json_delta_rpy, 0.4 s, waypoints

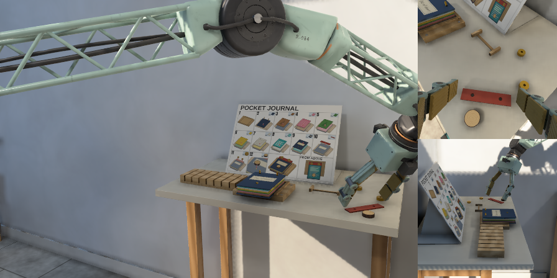R 934 -618 40, 41 41 -82, 70 -71 0, 126. Base. Camera -139 -732 423, 85 50 -19, 50 -87 -4

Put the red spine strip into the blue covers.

{"arm": {"position": {"x": 2.8, "y": 1.6, "z": -14.9}, "rotation": {"roll": -0.2, "pitch": -0.3, "yaw": -0.3}}, "base": {"forward": -0.1, "left": 0.0, "turn_left": 0.0}}
